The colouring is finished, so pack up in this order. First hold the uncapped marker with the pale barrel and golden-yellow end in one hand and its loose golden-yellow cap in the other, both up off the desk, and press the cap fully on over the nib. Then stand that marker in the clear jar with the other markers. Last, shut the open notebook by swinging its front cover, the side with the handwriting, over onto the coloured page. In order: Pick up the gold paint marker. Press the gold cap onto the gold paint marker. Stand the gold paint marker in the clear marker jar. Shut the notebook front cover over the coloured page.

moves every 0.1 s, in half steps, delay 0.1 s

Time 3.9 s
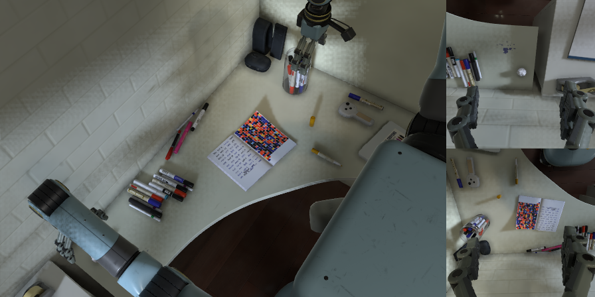C557 R547711457499600500441500420104e610617425 L397745344500600500441500419104e459707297

hold
R500504498 L500504500
R500516498e500518500 L500518500e500518500
R500534500e502536500 L502534498e500538500
R500548500e500548502 L502548498e502548498
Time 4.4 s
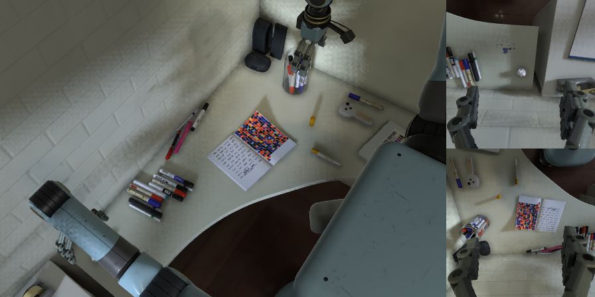C557 R547714457499600500441500420104e610618425 L397748344500600500441500419104e459708297

R500550500e497546504 L500550500e500546500
R500546500e500546502 L500548500e500544500
R500544500e502546502 L500544500e500544500
R502540500e502544500 L500540500e500544500
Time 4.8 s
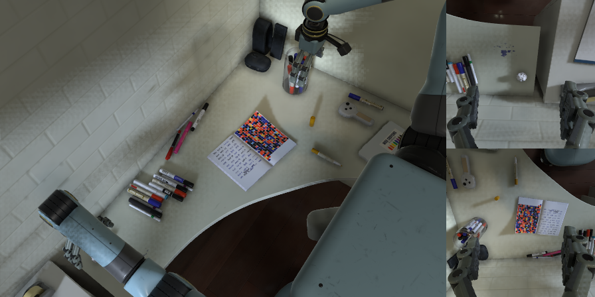C557 R547725457500600500441500420104e609628426 L397759344501600500441500420104e459718297

R502538498e504544501 L500538500e500544500
R500530498e506540499 L500530498e498542502
R500516498e504526499 L500514498e498526502
hold
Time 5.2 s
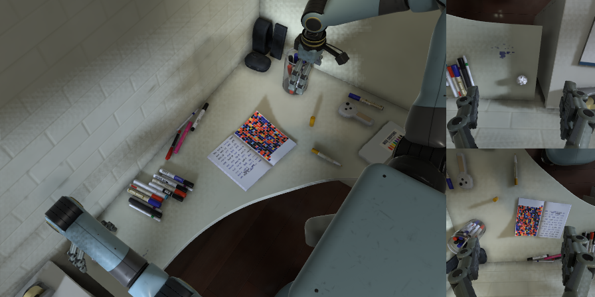C557 R547732457499600500441500420104e610637426 L397767344500600500441500419104e459727297

hold
hold
hold
hold
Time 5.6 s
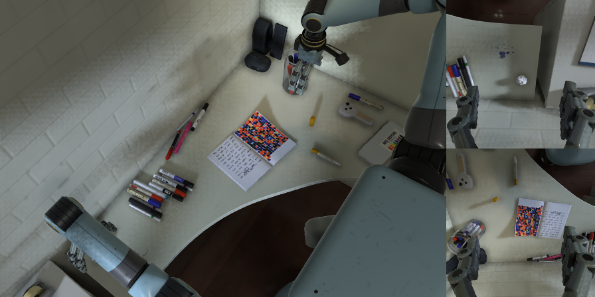C557 R547732457499600500441500420104e610638425 L397766344500600500441500419104e458728297

R502502500
R508514501
R518532504
R527550506500498498500
R536568505
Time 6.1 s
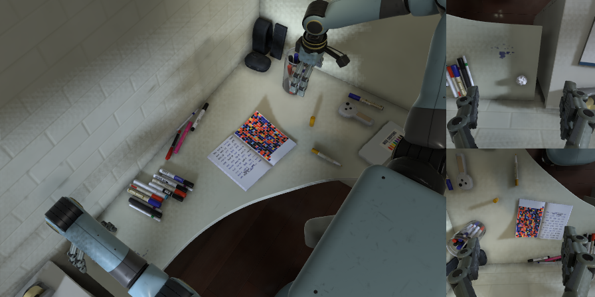C557 R548734458499600500441500420104e612642426 L397766343500600500441500419104e458728297

R540584501500498498500
R545598496502496498500
R548606490
R549612482504500501500
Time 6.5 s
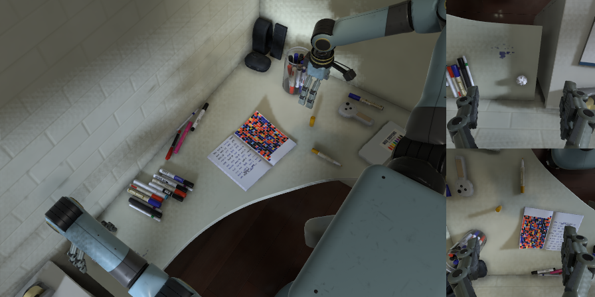C557 R557753458501600500442501418104e620657430 L397766344501600500441500419104e458728297

R548616476506500501500
R545614468506500501500e554620471
R541608461506502501500e554620461
R536598458506504503500
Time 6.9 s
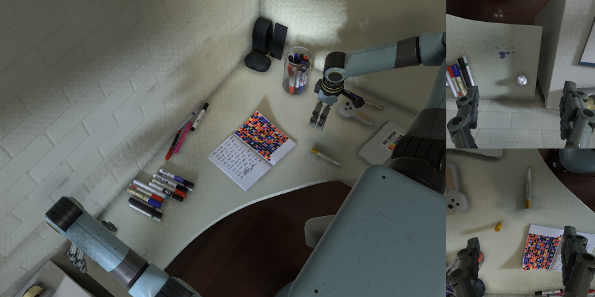C557 R567778453500600503443502418104e632682426 L397766344500600500441500419104e458728297

R532586458506504501500
R524574459506504501500 L500500500
R519560462506504501500
R516544468506504501500
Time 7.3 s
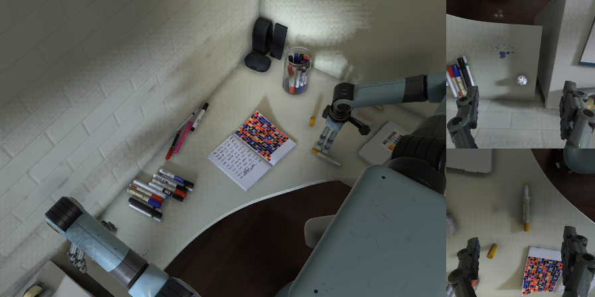C557 R573795445499600507440505420104e640703416 L397766344500600500441500419104e458728297

R509530477
R506516487
hold
hold
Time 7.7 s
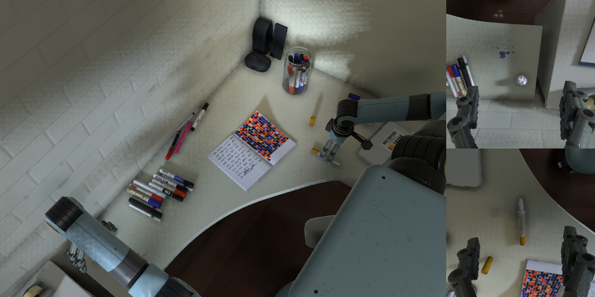C557 R575804439498600510439507421104e643711410 L397766344500600500441500419104e458728297

R500500500500500500490
R499508504498500500500
R497518506496500499471
R495530505494500499500
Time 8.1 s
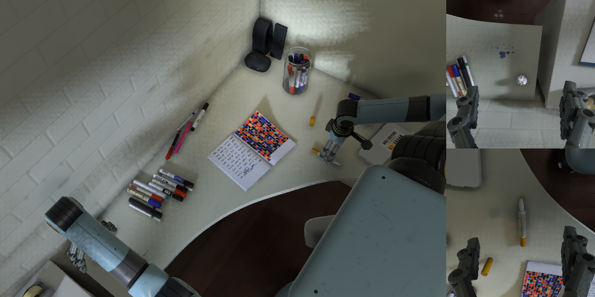C557 R576805440499600509439506421104e643713409 L397766344500600500441500419104e458728298

R493536507494502499460
R491540507492502499460
R493540509492500499460
R493542509494500499464
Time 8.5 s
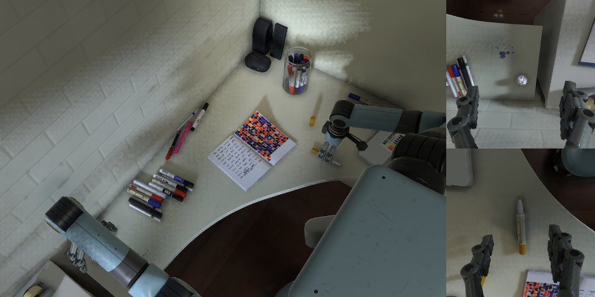C557 R574813441500600503438502421069e639727402 L397766344500600500441500419104e458728298

R495544505496500499472
R496542501
R498534500
R500520500
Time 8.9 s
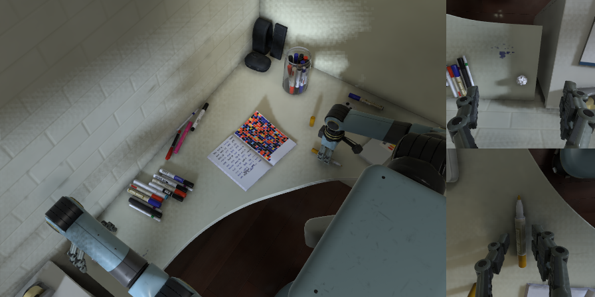C557 R573823442500600500438500421034e632737397 L397766344500600500441500419104e458728298

hold
hold
R502498500500500500466
hold
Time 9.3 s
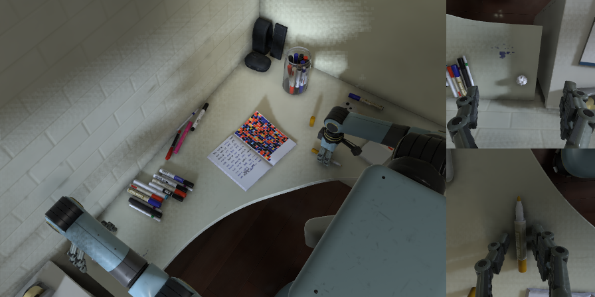C557 R573824442500600500438500421034e631739396 L397766344500600500441500419104e458728298

R500500500
hold
hold
hold
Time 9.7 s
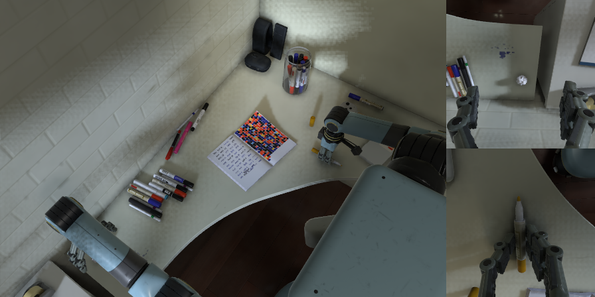C557 R573824442500600500438500421015e631739396 L397766344500600500441500419104e458728298

hold
hold
R500474500502496502500 L505502511506492499487
R492450501503488506500 L509506521513482496465
R461448503506476513500 L516508532517474494500
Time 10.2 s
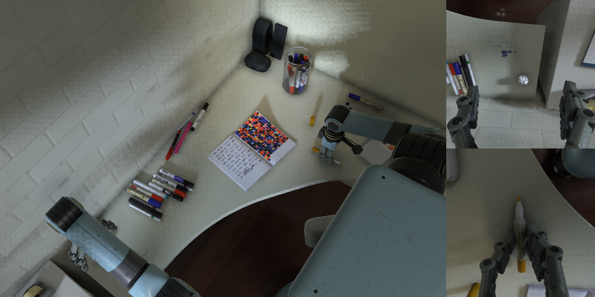C557 R573821443499600501440500420014e632738397 L398767345501600503444503417101e459728297

R427462506508468517500 L517510541521470493460
R402480511507464521500 L520510549526464489466
R394496510507464521500 L521510553528460488474
R392500506509464521500 L523506553528458484500
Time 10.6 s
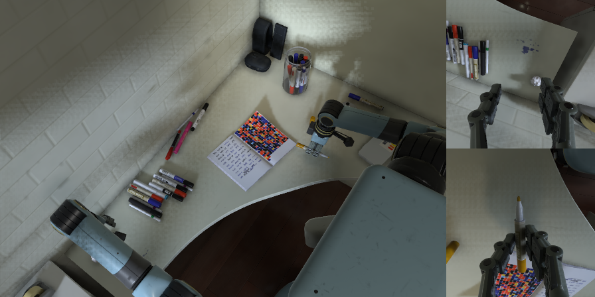C557 R556814444485599504461498408014e630738399 L401769355505598520466520408048e460730297

R393496502512464520500 L523502553529458482500
R393492500512466520500 L523498552527458477500
R393490498510468517500 L524496550527458475500
R394484494510468517500 L524492548526460473500
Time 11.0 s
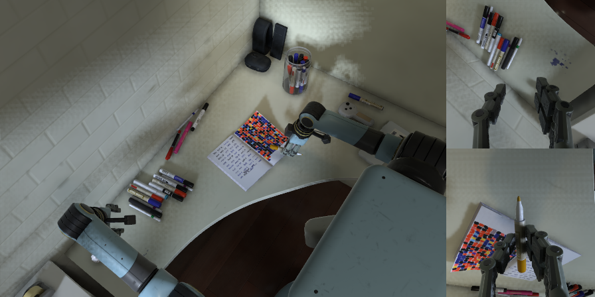C557 R533814445470595505486501401014e615749394 L407769366510591540500541409044e463734296

R394478490512468516500 L525492544524462471500
R397476488512468516500 L523486541524462469500
R397472488512468516500 L523484539525464467500
R399468487512470516500 L523484537523466465500
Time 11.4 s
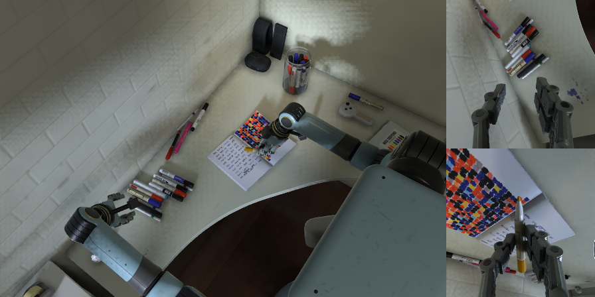C557 R510809443459591504510509401014e598755392 L412767376514580559535551422044e465737295

R399464483514470516500 L522480535521466464500
R402462481514470514500 L520478533521466462500
R402458477514472514500 L518476531519468460500
R404456475514472514500 L516476528520470458500
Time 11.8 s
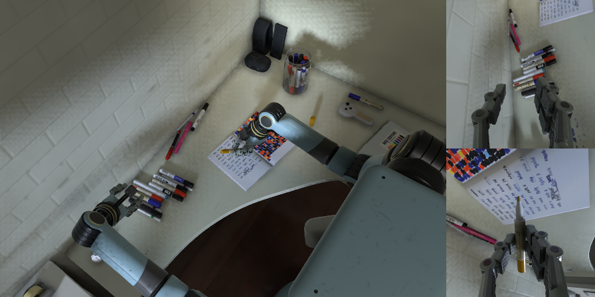C557 R488802439449586502530521407014e582757389 L416763383517565574567548443044e468740294

R406452476514472514500 L517474526520472458500
R411450474516472514500 L515474522518474458500
R411448470516472514500 L514472520518476456500
R413444468517472512500 L514472518518476456500
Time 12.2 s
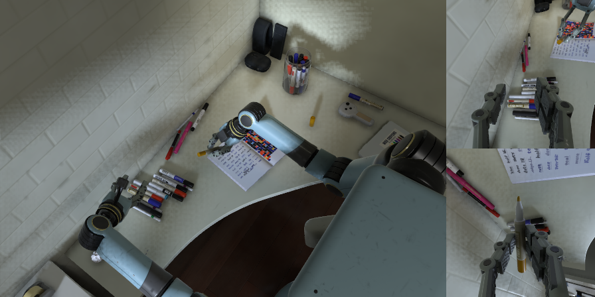C557 R468792434440580500546535418014e567756386 L419758389519549585589528464044e470742293

R416442467517472512500 L512472518516478458500
R418440465517474512500 L510476513513482463500
R420438463516474514500 L507482509510486473500
R423434460518474515500 L503490504506492487500
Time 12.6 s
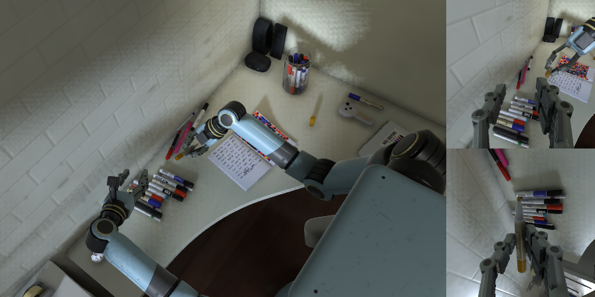C557 R450779426434575497558548434014e553752383 L421753392518535592598503480044e473745291

R425434460519474513500 L502496500503498496500
R427434458519474513500
R431436461519474513500
R442446466515480510500
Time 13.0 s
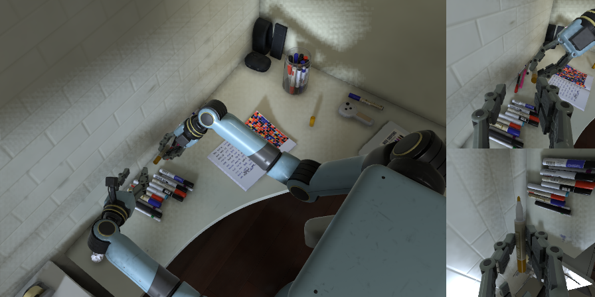C557 R434765418428569493564562454014e541746380 L422752393517533593598500482044e474745291

R457460474511486508500
R479478487505492505500
hold
R502500500
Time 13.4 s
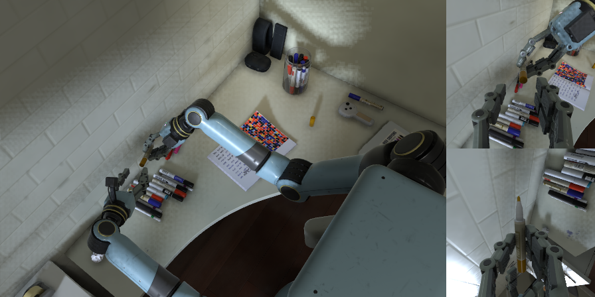C557 R426758413426566491565568464014e533742378 L422752392517533593598500482044e474745291

hold
L502500502
L506502517
L511506536500500500495
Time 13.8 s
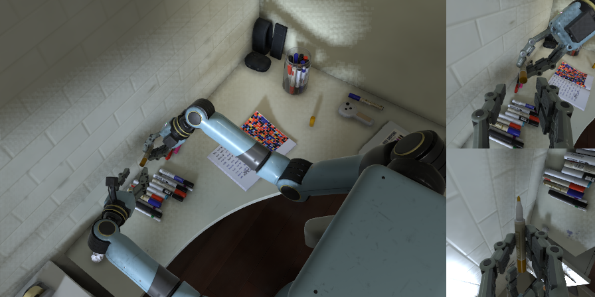C557 R426758413426566491564568464014e533742378 L422752393517533593598500482044e474745291

L514510548
L514512550500500500490
L511512542
L506510531
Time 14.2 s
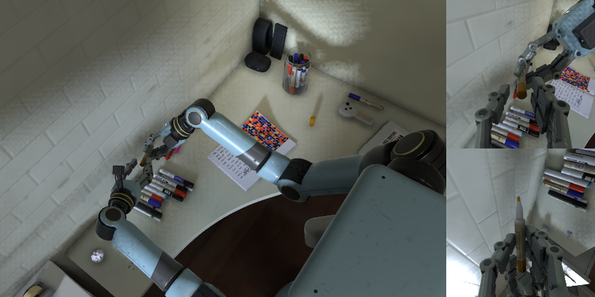C557 R426758413426566491564568464014e533742378 L424754403517532593598500482032e475742298

L504506517
hold
hold
L500498498500500500468
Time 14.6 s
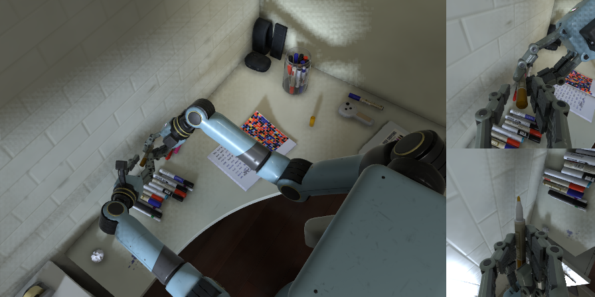C557 R426758413426566491564568464014e533742378 L425755406517532593598500482032e475740300

hold
hold
hold
hold
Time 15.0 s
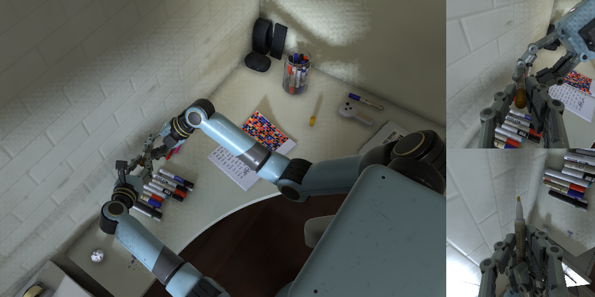C557 R426758413425566491564568464014e533742378 L425755406518532593598500482015e475740300

hold
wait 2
R502498498500498500531
hold
hold
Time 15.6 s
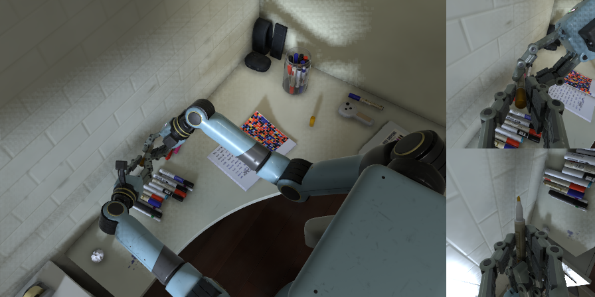C557 R426758413425566491564568464014e533742378 L425755406518532593598500482014e475740300

hold
hold
hold
R512490502
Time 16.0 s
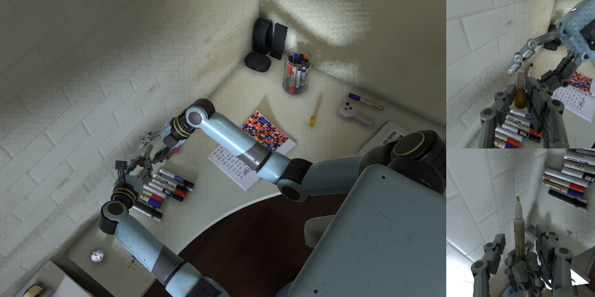C557 R426758413425566490564568465046e534742378 L425755406517533593598500482014e475740300

R530474504
R552480515503502496500
R570510531507506493500
R577542546511508489500
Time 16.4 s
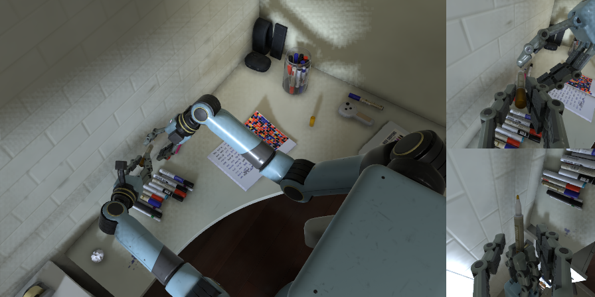C557 R432755415426567491565567465046e537744379 L425755406517532593598500482014e475740300

R572560554512510487500
R569566556512510487500 L503498496502502498500
R570568554514510486500 L505498491504504499500
R574566552514510486500 L510496483508506497500
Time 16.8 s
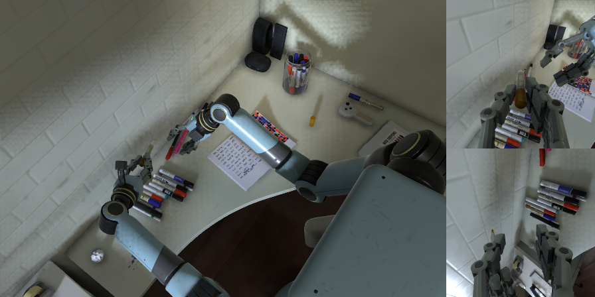C557 R446764424431572501567565465046e548750381 L425755406517532593598500482014e474740300

R576564550514510486500 L515494478513510496500
R578562549516508486500 L518494474515512494500
R581558547516508484500 L516494472515512494500
R585556545516508484500 L516492472517512494500
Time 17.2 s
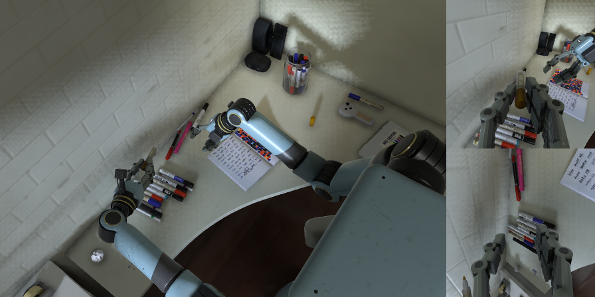C557 R464780437440579515572561468046e560755383 L428755402524524594597499475014e474743297

R587552546516506484500 L516492474517512494500
R589550544516504484500 L518494474515512494500
R589546542518504482500 L516494472515512494500
R594542541518504482500 L516494472515512494500
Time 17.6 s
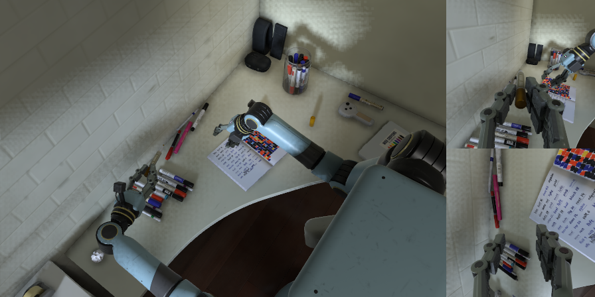C557 R482792447450583526578556471046e574758385 L431753396533512594594498467014e474745293

R596538539518502482500 L516494472515512494500
R598536539519500480500 L516494474515512494500
R598532537519498480500 L516494474515510496500
R600526535521498479500 L516494472515510496500
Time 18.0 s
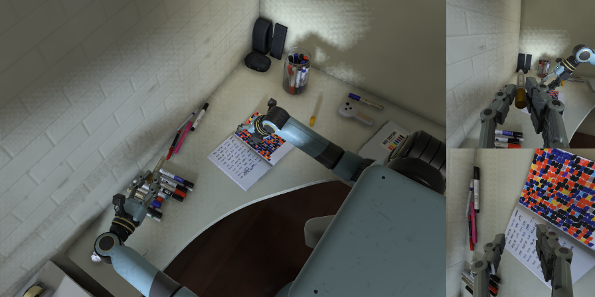C557 R502801455462584538584549478046e588758386 L434752390541500591591498459014e473746289

R602522534521496479500 L516494472515512494500
R604518534521494477500 L513494476515512494500
R604514534521492477500 L511494481511508495500
R605508532523488475500 L508496487506506499500
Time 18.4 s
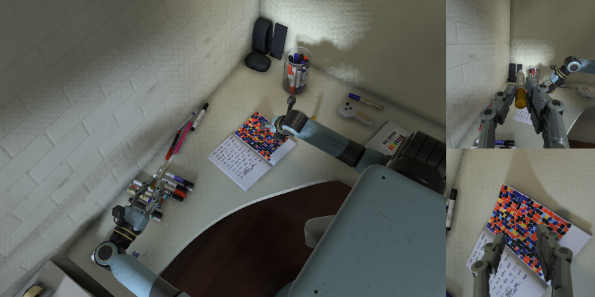C557 R524806463473582550592537487046e604756388 L437751384548488587587499452014e473747287

R607502528524486473500
R606496526524482471500
R604492526526478469500
R594488522524478471500
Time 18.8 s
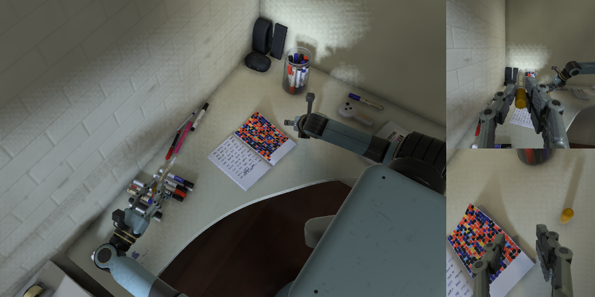C557 R547807469483577562598520503046e621748390 L438751383550486585586500449014e472747287

R575488516520482474500
R547490510512488483500
R520496505505494493500 L500500500
R504498501
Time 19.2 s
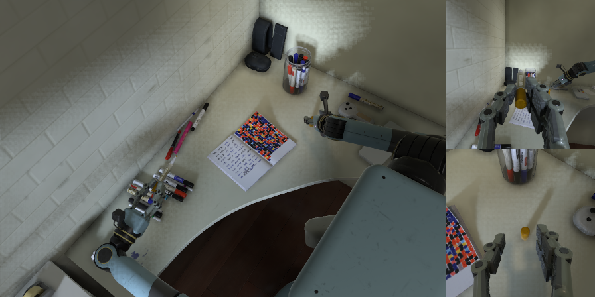C557 R563805473487570570598501518046e634739392 L438751383550486585586500449014e472747287

hold
hold
hold
R501518506
R500536512500500500496
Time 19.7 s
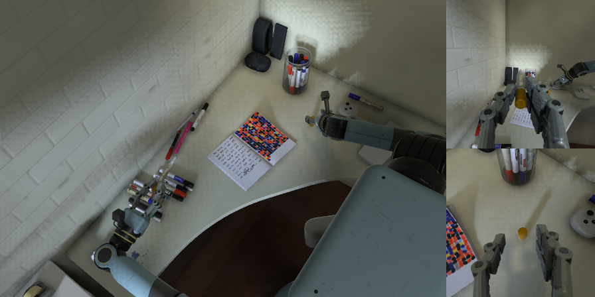C557 R564804473487570570598500519046e635738393 L438751383550486585586500449014e472747287

R499544520
R499544522500500500493
R499536522
R498526518
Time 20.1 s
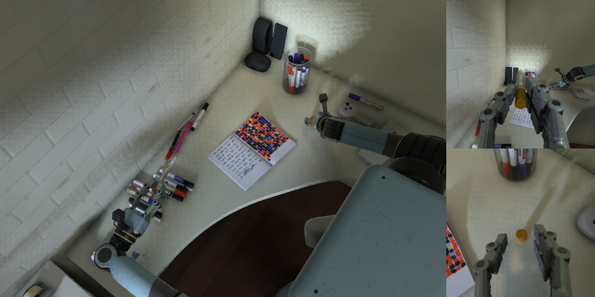C557 R564812477487570570598499519040e629744390 L438751383550486585586500449014e473747287

R499514510
hold
hold
R500498500500500500464
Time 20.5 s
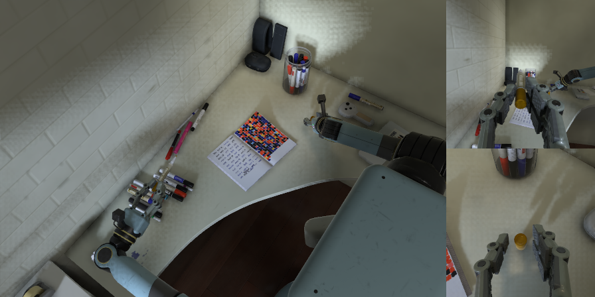C557 R563817480487570570598500519036e625746390 L438751383550486585586500449014e472747287

hold
hold
hold
hold
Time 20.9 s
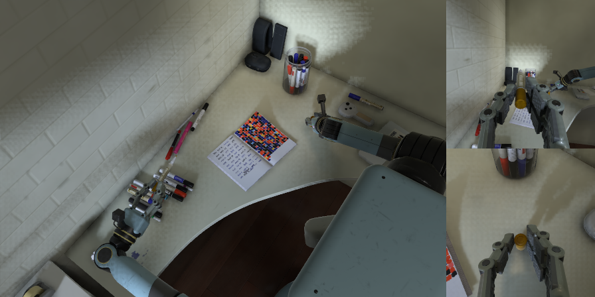C557 R563817480487570570598499519019e625746390 L438751383550486585586500449014e472747287

hold
hold
hold
R500474498
R495448495498500502500
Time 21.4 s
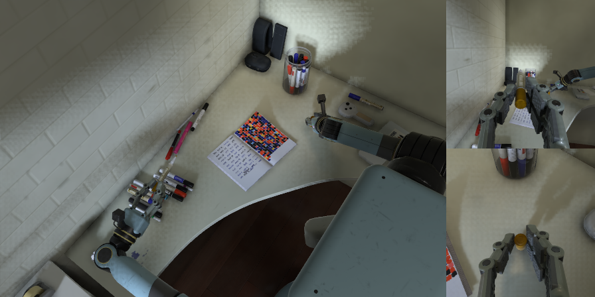C557 R563817480487570570598499519018e625746390 L438751383550486585586500449014e472747287

R466446481489500509500
R436460465480498517500
R413480454473496525500
R402496449470492528500
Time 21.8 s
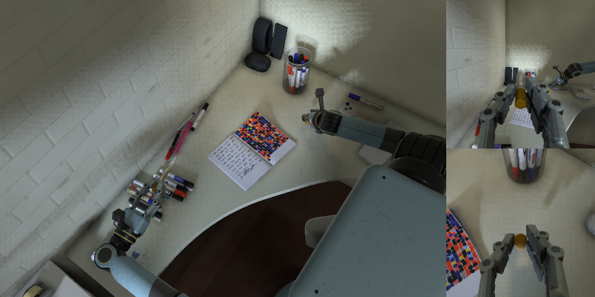C557 R557807476482574565598507519018e628742394 L438751383550486585586500449014e472747287

R398500446470490528500
R398494446470490528500
R398484446472490531500
R398478446474488531500
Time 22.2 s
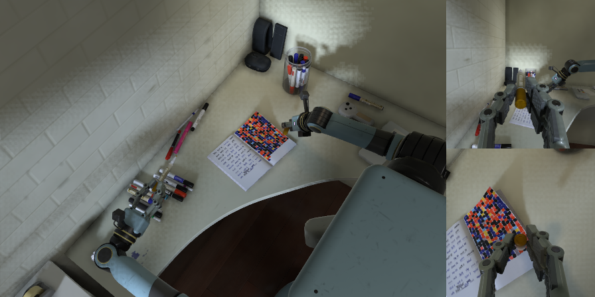C557 R536807465464580547593531520018e620747393 L438751383550486585586500449014e472747287

R400470448476486529500
R402464449478486529500
R406456449480484532500
R408450450482484532500
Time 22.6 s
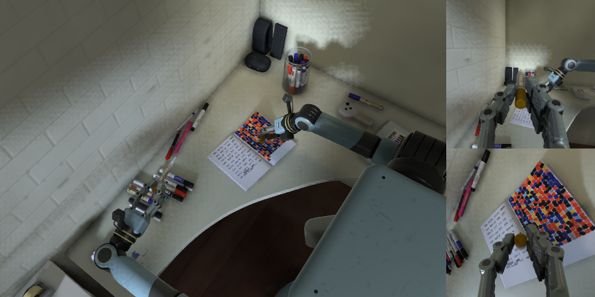C557 R517802456446578531584550520018e612751392 L438751383550486585586500449014e473747287

R412444452482484530500
R413438452482484530500
R417434453484484532500
R422430451486484532500
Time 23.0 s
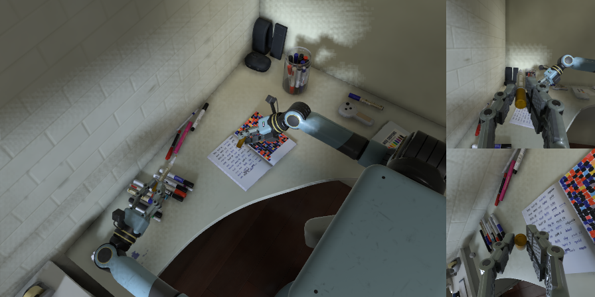C557 R498791446428568514569569521018e603754392 L438751383550486585586500449014e472747287

R425424454486484532500
R429418454486484532500
R433414455488484533500
R437412455490482533500
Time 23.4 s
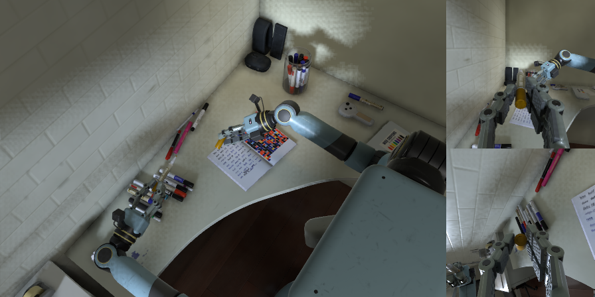C557 R479774435412547497546587518018e594756391 L438751383550486585586500449014e472747287

R443410456490482533500
R447408457490484533500
R451414455490486531500
R454426454490488527500
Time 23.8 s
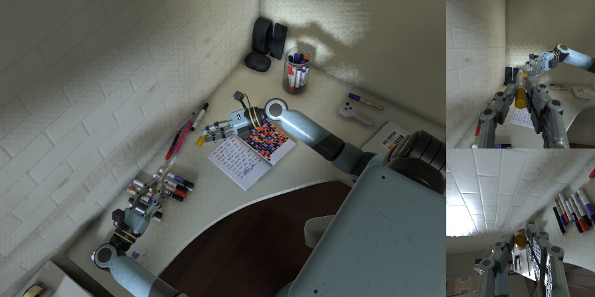C557 R467755426405525483522596515018e585757390 L438751383550486585586500449014e472747287

R462456455494492517500
R471484460499496508500
R485500474
hold
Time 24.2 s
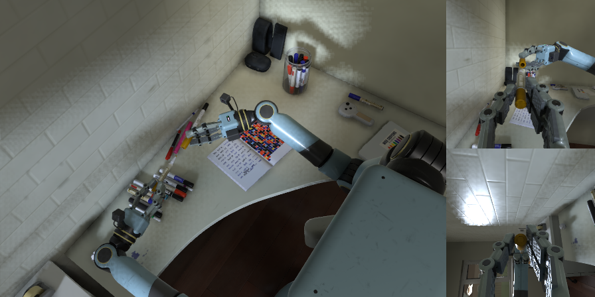C557 R459745417403512477509599512018e577758385 L438751383550486585586500449014e472747287

hold
hold
R492502497
R485506492
